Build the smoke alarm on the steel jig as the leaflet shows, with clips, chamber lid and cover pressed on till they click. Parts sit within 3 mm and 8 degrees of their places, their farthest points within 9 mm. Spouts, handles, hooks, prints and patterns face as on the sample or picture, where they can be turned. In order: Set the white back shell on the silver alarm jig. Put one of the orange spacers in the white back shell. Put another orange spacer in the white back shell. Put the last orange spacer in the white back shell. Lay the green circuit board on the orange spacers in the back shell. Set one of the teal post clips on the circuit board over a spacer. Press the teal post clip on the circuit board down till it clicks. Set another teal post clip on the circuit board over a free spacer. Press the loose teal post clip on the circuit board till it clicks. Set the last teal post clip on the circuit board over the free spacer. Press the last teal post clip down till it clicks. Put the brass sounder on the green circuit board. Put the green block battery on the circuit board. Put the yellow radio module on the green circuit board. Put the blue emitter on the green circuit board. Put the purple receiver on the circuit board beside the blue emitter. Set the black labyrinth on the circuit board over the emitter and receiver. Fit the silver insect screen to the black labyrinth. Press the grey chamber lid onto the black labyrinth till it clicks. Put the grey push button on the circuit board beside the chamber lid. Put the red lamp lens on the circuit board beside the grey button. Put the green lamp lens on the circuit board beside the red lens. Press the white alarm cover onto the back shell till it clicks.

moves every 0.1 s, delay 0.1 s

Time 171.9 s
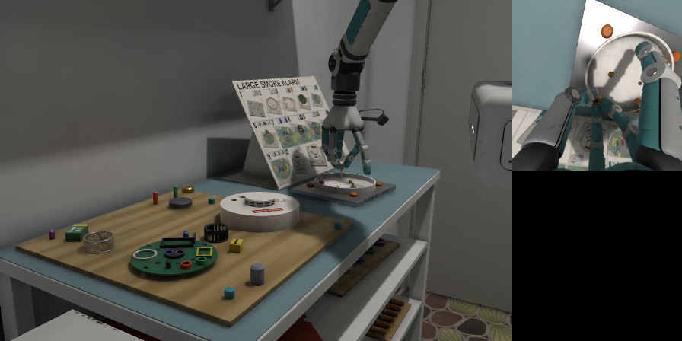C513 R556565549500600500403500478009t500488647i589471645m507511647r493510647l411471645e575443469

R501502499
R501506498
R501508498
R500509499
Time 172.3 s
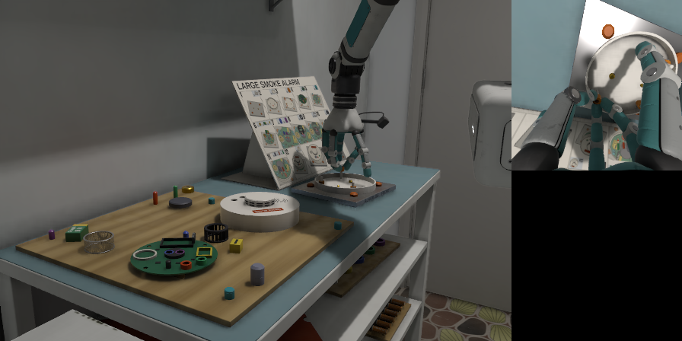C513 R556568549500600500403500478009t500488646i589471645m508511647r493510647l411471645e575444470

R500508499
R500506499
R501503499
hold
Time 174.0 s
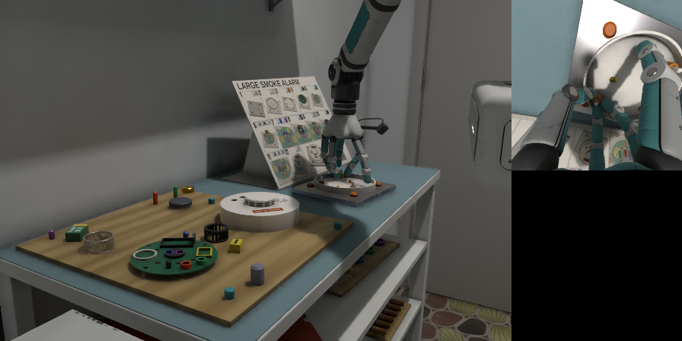C513 R556570549500600500403500477016t500484647i591470644m510513646r492513647l409471644e575446470

R488474481t500502500i511497493m499499500r500499500l489496493
R479477470500501500500i513496492l487496492
R473485461500502500500i513496492l487496492
R470492457499502500500i510497493l490497492
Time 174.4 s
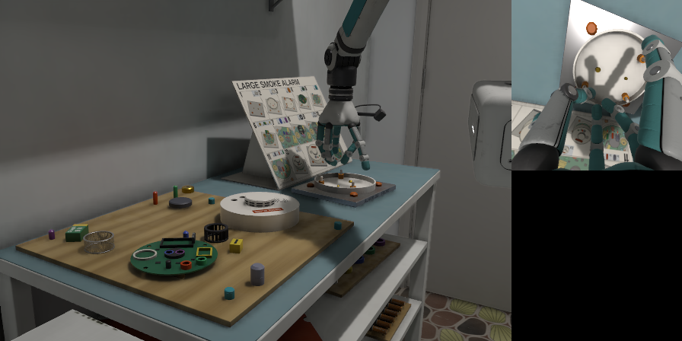C513 R551561542500600500402500478017t500484646i599468639m509513647r490514647l401468639e573436465

R469496456499502500500i509497493l491497493
R469498456
R469498455500502500500
R470498455i502500498
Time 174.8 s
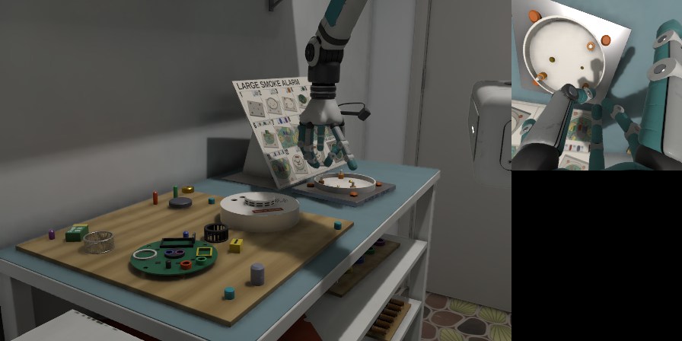C513 R537559524500600500402500481017t500484647i611464631m509513647r490514647l388464630e566427456

R469499456500502500500
R469499456l499500499
R469499456499502501500i502499498
R470499456499502501500i503499497
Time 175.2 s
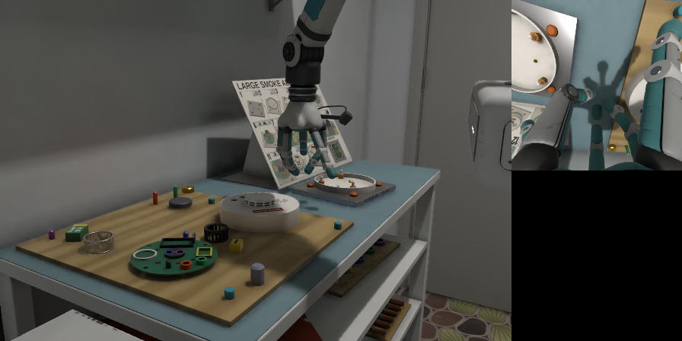C513 R524559505501600500401501484017t500484647i611464631m509513647r490514647l388464630e559421447

R470499456
R469499456500502500500l498499498
R469499456
R470499456499502500500
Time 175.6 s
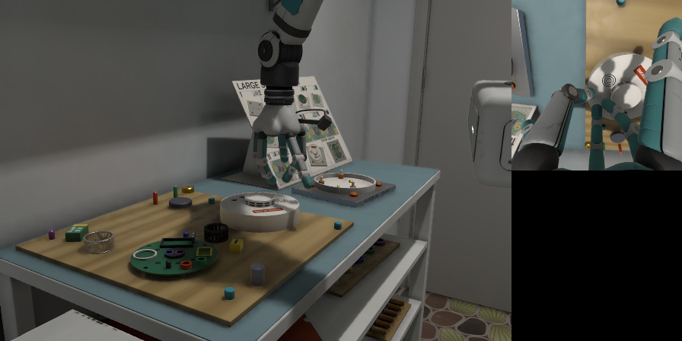C513 R510559486500600500401500486017t500484647i611464631m509513647r490514647l388464631e553417438

R470498457l500500499
R470499457500502501500
R469499457500502501500
R469500457l497499497
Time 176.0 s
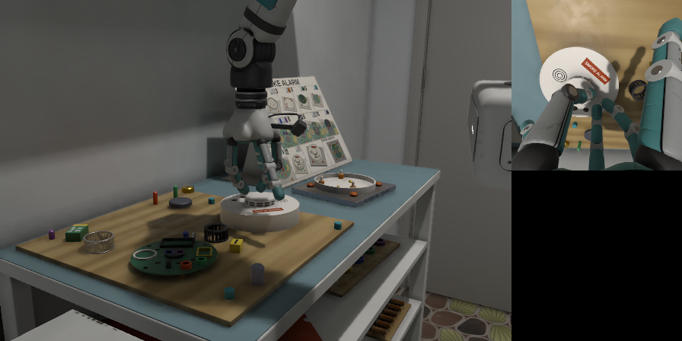C513 R497559467500600500401500489017t500484647i611464631m509513647r490514647l389464631e546416428

R470500457499501500500l496499496
R471502457499502500500l496499496
R472504460499502501500l496499496
R476507466500502501500
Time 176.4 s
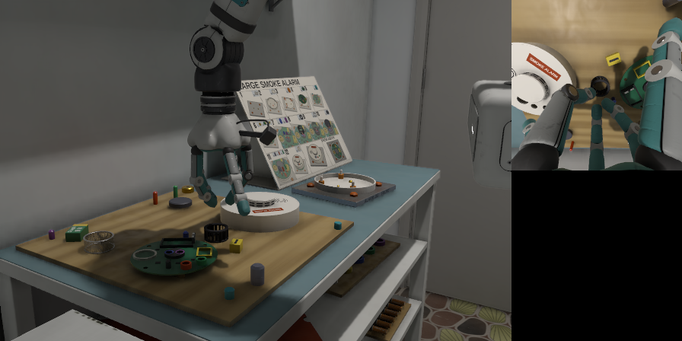C513 R484559448501600500400501492017t500484647i611464631m509513647r490514647l390465632e539417419

R482509475l496498496
R490510485
R496509494
R500505498
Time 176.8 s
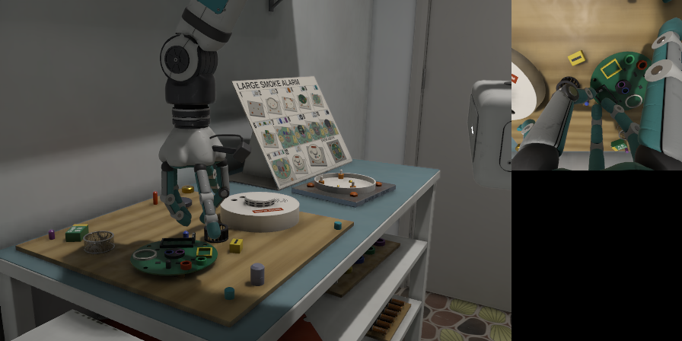C513 R475563437500600500400500494017t500484647i611464631m509513647r490514647l389464631e533420414

Rl499500499
hold
Rl499500499
hold
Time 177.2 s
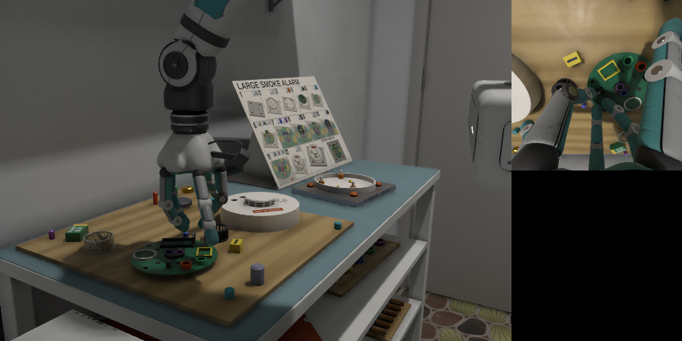C513 R475565436500600500400500493017t500484647i611464631m509513647r490514647l389464631e532421414

R501499501
R501499502
R502499503
hold
hold
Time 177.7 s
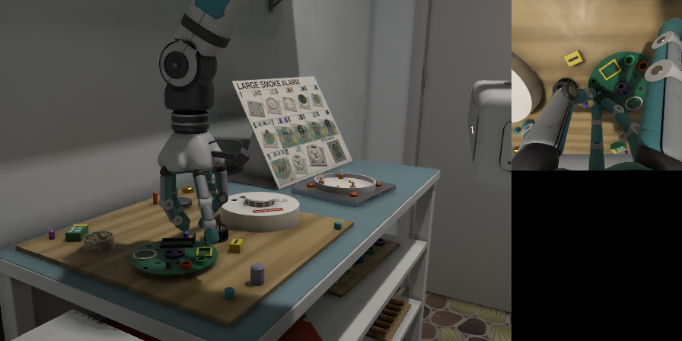C513 R475565437500600500400500493017t500484647i611464631m509513647r490514647l389464631e533421415

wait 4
R500503500
R500507500
R501510500
R501511500
